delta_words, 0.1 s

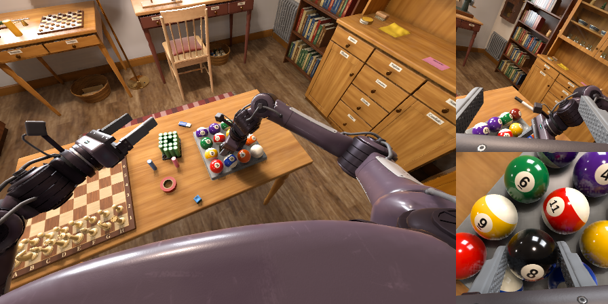R -8 616 406, -35 93 14, 37 0 93, 56. L -217 315 284, 54 7 84, 79 -39 -47, 110. Camera 670, 0 85 53, 100 0 0

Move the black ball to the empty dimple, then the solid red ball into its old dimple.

R right 10 up 39 away 3 tipaway 0 close 10 L right 0 tipaway 0
